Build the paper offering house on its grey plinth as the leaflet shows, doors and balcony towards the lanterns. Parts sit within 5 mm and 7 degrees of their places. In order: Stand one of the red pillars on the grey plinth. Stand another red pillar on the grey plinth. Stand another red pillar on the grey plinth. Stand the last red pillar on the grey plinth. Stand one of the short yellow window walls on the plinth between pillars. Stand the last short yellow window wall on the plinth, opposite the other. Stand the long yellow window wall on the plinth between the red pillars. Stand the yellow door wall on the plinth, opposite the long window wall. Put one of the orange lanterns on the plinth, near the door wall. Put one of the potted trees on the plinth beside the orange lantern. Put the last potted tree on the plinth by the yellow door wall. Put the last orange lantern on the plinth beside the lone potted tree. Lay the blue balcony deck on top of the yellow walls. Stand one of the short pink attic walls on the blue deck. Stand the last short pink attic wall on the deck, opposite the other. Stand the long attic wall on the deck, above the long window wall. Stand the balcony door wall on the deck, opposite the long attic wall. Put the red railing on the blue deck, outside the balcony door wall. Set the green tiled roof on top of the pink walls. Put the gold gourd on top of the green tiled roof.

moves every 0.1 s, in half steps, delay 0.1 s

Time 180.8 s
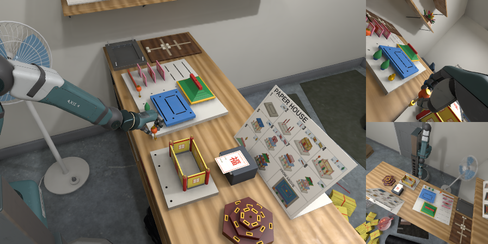C546 R478695420520597514579475555019t515529625i524563625m506563625e402583360

R533510391497522500500
R534510390497524500500
R533510388500524500500
R531510390500524500500
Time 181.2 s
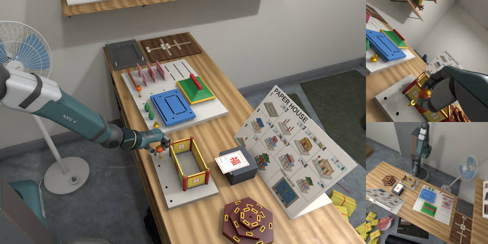C546 R485697398522597511588476541019t515529625i524563625m506563625e403581354

R531510390500524500500t499509497
R531518393499524501500
R531528395497524500500
R526534415499518499500
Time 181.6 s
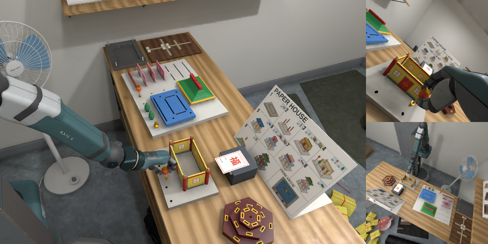C546 R491700376523597507594476525019t515529624i524563625m506563625e407582348

R516540445499512499500
R509532472
R504516487
hold
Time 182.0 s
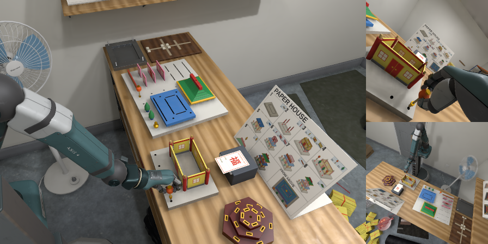C546 R494707366524597505595476518019t514529624i524563625m506563625e413586347

hold
hold
R501500499500502503500
R501500499501502504500
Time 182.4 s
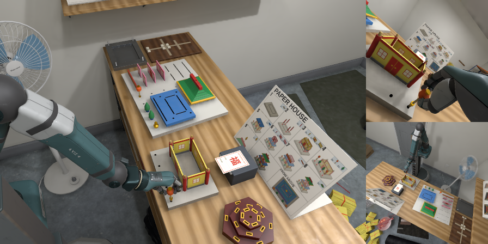C546 R494707365523597504596476518019t514529624i524563625m506563625e413586347

R503500500501502504500
R503502500499500504500
R501504499
R500506500
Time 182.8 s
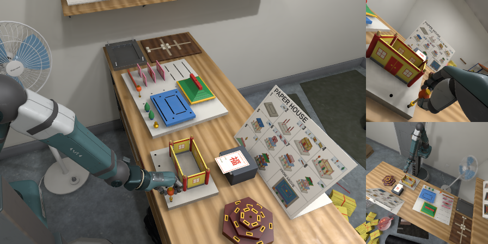C546 R494708365521598504596479517019t514529624i524563625m506563625e413586347

R500508500
R500508500
hold
R500502500
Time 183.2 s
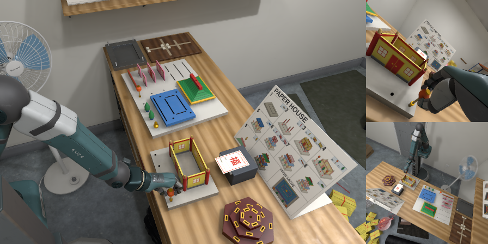C546 R494709365521598504596479517019t514529624i524563625m506563625e414586347

hold
hold
R500504500
R500510500
R500512500
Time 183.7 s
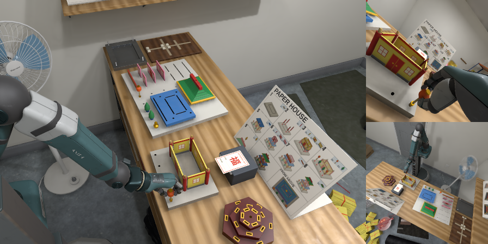C546 R494710365521598504596479517019t514529624i524563625m506563625e415587347

R500510500
R500506500
hold
hold
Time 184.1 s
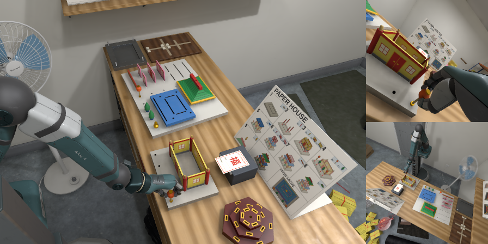C546 R494712365521598504596479517019t515529624i524563625m506564626e416588347

Rt501507499i500498500m500496499
Rt500502500i500499500m500499500
Rt500499500i500501500m500501500
Rt500497500i500503500m500503500
R500502500t500495500i500505500m500505500
Rt500494500i500506500m500507500
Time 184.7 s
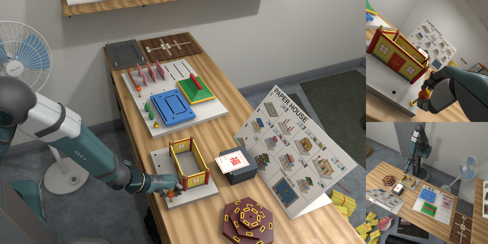C546 R494712365521598504596479517025t515526625i524566625m506567626e417588347

Rt500496500m500505500
hold
R500496500t501500500m500500499
R500480500
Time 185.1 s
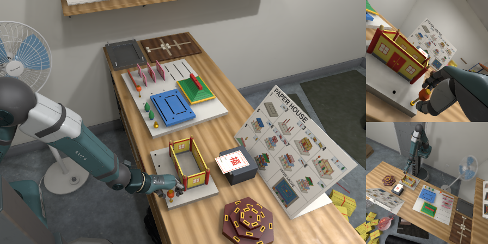C546 R494712365521598504596479517034t515522624i524571625m506571626e416588347

R499462504
R493446524501496501500
R489440548500490500500t500499500i500501500m500501500
R481454575500482500500
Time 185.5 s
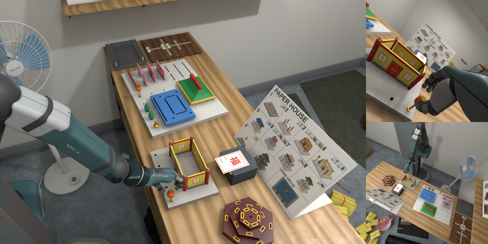C546 R493701370521598505596479521034t515522624i524571625m506571625e408583347

R479472595500478500500
R477486605501476499500
R476492609501476499500
R473496609501476499500
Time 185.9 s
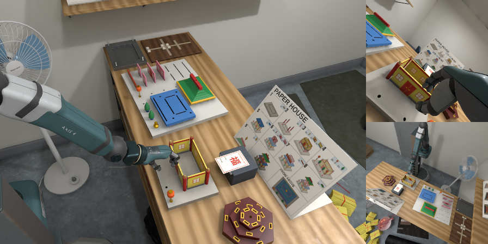C546 R488697391520598508591478536035t515522624i524572625m506572625e404582352

R471498610501476499500
R473498612501476499500
R474500610500478500500
R473500609501478501500
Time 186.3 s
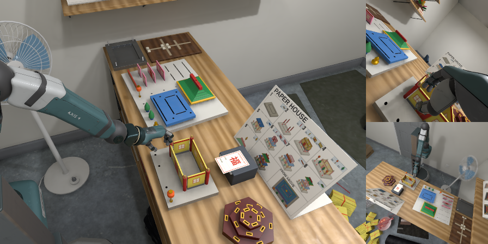C546 R483697413519597512583478551035t515522624i524572625m506572625e404583360

R471500610503480500500
R471498610501480499500
R471500610501480499500
R471502610501480499500
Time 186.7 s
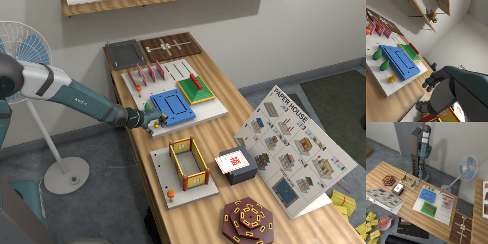C546 R478696436518597515574477563035t515522624i524572625m506572625e404587368

R473504609501482499500
R471508607503482500500
R473512606503484500500
R473526600501486499500
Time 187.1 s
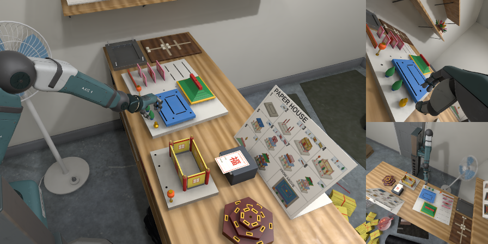C546 R473698458516597517565477572035t515522624i524572625m506572625e406593379

R477538590501486499500
R484542561
R491540531503496500500
R494524511
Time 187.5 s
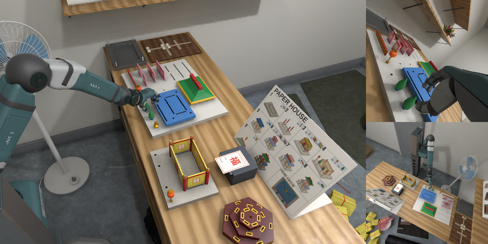C546 R470706472515597519560476576035t515522624i524572625m506572625e408601388

hold
R499502501
hold
R500502500
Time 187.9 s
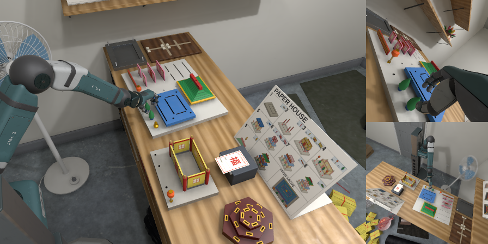C546 R469707472515597519560476576035t515522624i524572625m506572625e408601388

R500514500
R499530499
R500544500
R501548499
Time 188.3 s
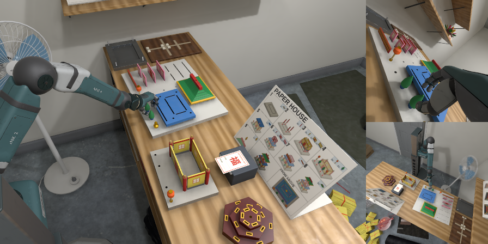C546 R469713472515597519560476576035t515522624i524572625m506572625e410604390

R501542499
R500530500
R500514500
hold
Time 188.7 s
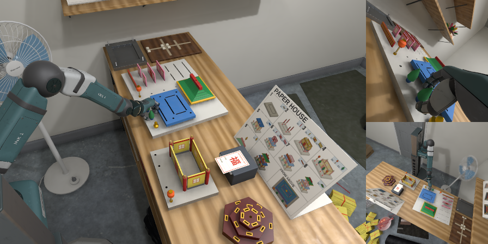C546 R469720472515597519560476576035t515522624i524572625m506572625e412608393

hold
Rt500506500i500495500m500490500
hold
Ri500494500m500495500
Rt500502500i500494500
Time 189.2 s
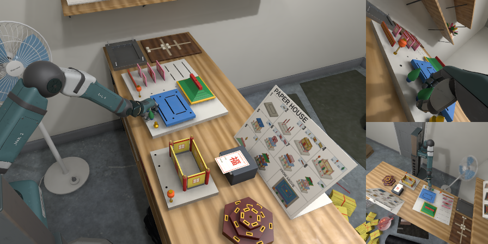C546 R470719472515597519560475576025t515526625i524567626m506564625e412608393

Ri500499500m500499500
Rt500505499i499499499m500496499
Rt500506498
Rt500506499i500498500m500496499
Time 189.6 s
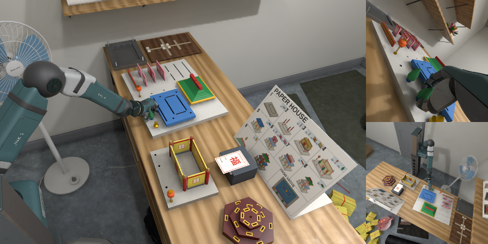C546 R470719472515597519560475576023t515527624i523565625m507564625e412608393

Ri500498500
Rm500496499
Rt500506499
hold
hold
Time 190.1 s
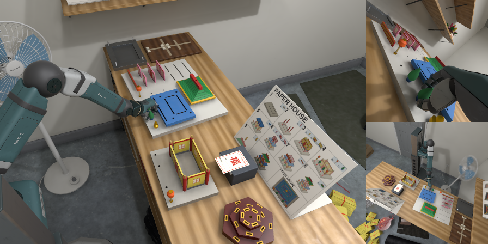C546 R470719472515597519560475576022t515527625i524564625m507564626e412608393

R500484500
R499466499
R501444490
R506428477500502500500
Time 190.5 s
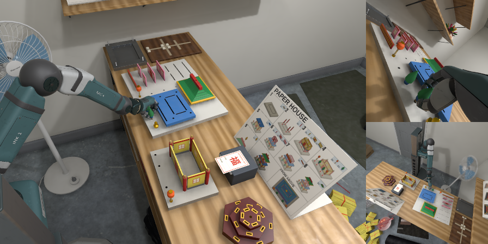C546 R470713471515597519560475576022t515527625i524564625m507564626e410604390

R511430446500508500500
R517444418500512500500
R521466400500514500500m499495498
R523484393500516500500t500507498i500498499
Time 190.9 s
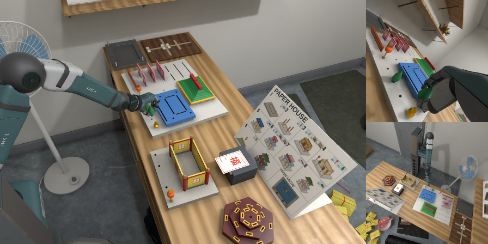C546 R473701456517597519566475571022t515527625i524564625m507564625e406593379

R526496390499518501500t500508498i500497499
R527498388499518501500
R527500386499520499500
R527500386499520499500
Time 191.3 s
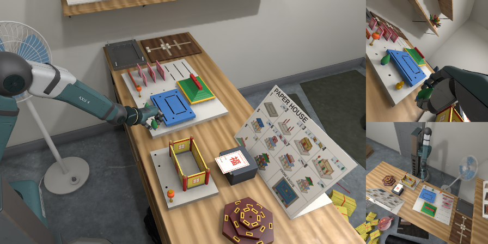C546 R478700433519597516575475561021t515528624i524564625m506563625e406587369

R527500386499522501500
R527500386499522501500
R527500386499522499500
R527502383499524499500
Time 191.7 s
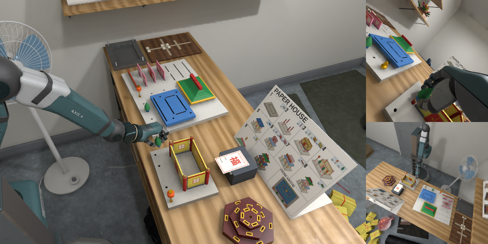C546 R482700409522597513584475549021t515528624i524564625m506563625e405584360

R529506384500524500500
R527516388499524501500
R524540400497522500500
R519560417499518499500
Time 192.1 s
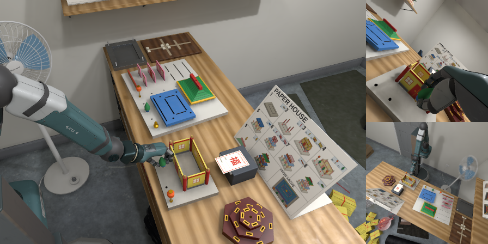C546 R487704387523597509591475534021t515528624i524564625m506563625e408584353

R513564448499512499500
R507554473
R503530489
hold
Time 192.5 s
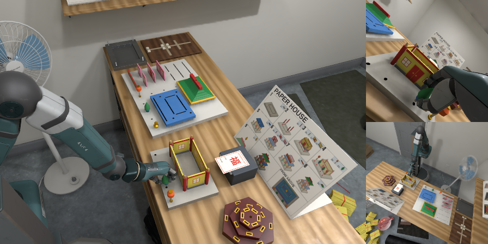C546 R489715380524597507592475529021t515528624i524564625m506563625e418590354

hold
hold
R503502500499500504500
R503502500497500506500
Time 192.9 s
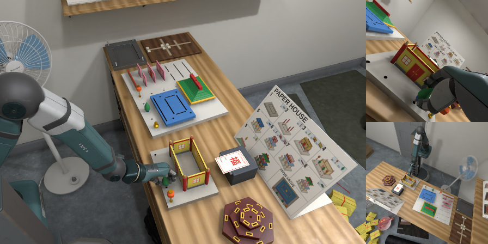C546 R489715380523597507593476529021t515528624i524564625m506563625e418590353

R501500501497500508500
R501500501497500508500
R503500500496500507500
R501502499497500506500
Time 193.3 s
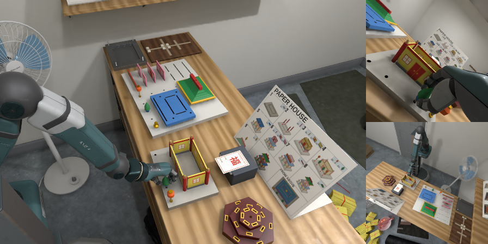C546 R490715380518598505594482530021t515528624i524564625m506563625e417589353

R500504500499500504500
R500506500
R500508500
R500508500
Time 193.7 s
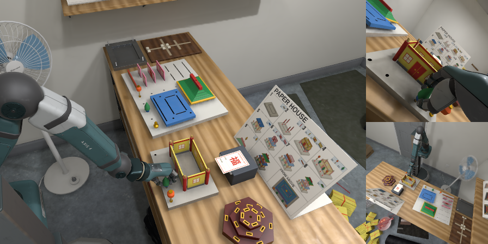C546 R489716379516599504594484530021t515528624i524564625m506563625e418590353

hold
hold
hold
R500504500
R500510500
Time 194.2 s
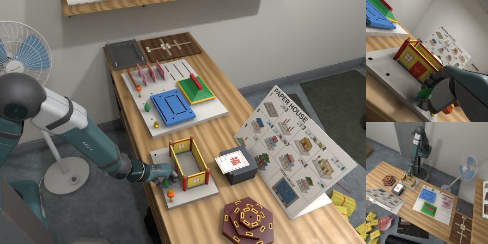C546 R489717380516599504594484530021t515528624i524564625m506563625e418590354

R500512500
R500510500
R500506500
hold
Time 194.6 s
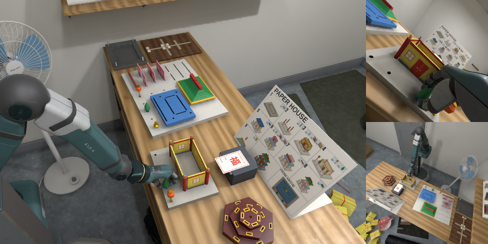C546 R489719380516599504594484530021t515528624i524564625m506563625e420592354

hold
Rt499506499i499498500m500496499
Rt500502500i500499500m500499500
Rt500499500i500501500m500501500
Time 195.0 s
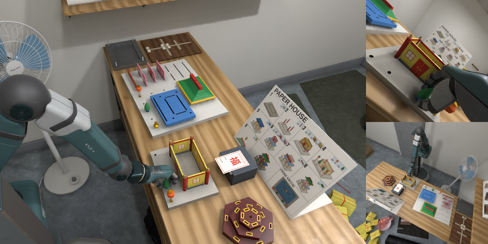C546 R490719380516599504594484530022t515527625i524564625m506564626e420592354

Rt500497500i500503500m500503500
Rt500495500i500505500m500505500
Rt500494500i500506500m500508500
Rt500497500m500506500
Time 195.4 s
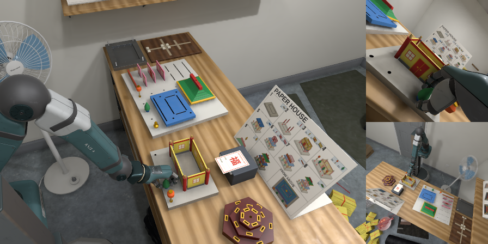C546 R489719380516599504594484530032t515523625i524569625m506569626e420592354

Rm500503500
hold
hold
R500496500
R500480500
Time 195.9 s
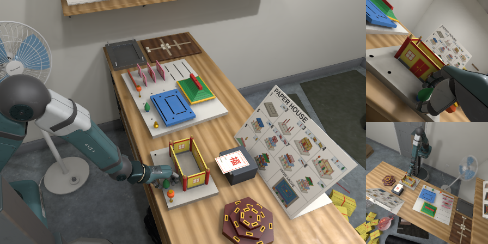C546 R490719380516599504594484530036t515521625i524571625m506572626e420592354

R499460501
R499436504500498500500
R497420514500496500500
R489428545500490500500
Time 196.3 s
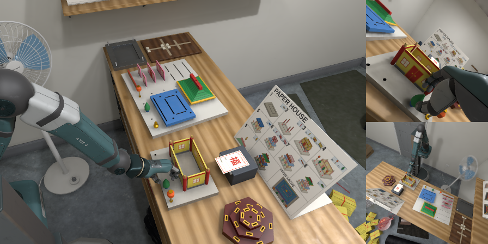C546 R489706381516599504593483531036t515521625i524571625m506572626e410585352

R480448579501482499500
R474472599501478499500
R473486606501476499500
R473496609501476499500
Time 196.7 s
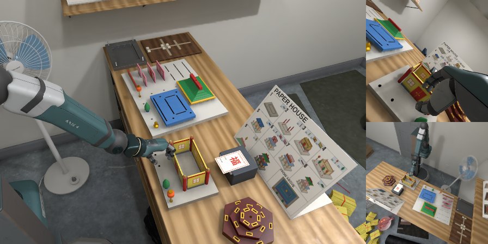C546 R485699399516598507588482545036t515521625i524571625m506572626e404582356

R471502610503478497500
R470506612503478497500
R470506612503478497500
R470508612503480500500
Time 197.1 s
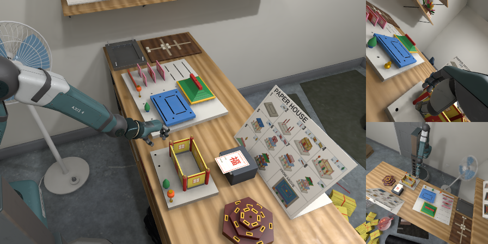C546 R479699422517598511579480558036t515521625i524571625m506572626e405585364

R470508612503480500500
R470508612504480499500
R470508612503482497500
R469508610504482499500
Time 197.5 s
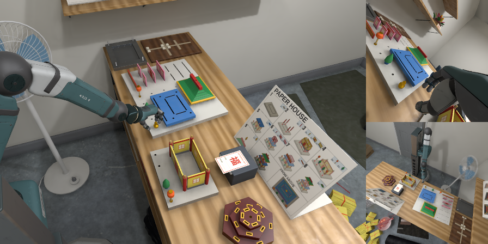C546 R474701445516598514569479569036t515521625i524571625m506572626e406590374

R469508610504482499500
R470508609504484499500
R470510609504484499500
R470514606503486500500
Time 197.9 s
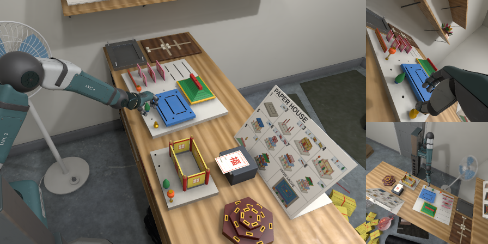C546 R468702468515597518560477576036t515521625i524571625m506572626e406597385

R473518600503486500500
R480522576503490497500
R486522551503494497500
R491514525
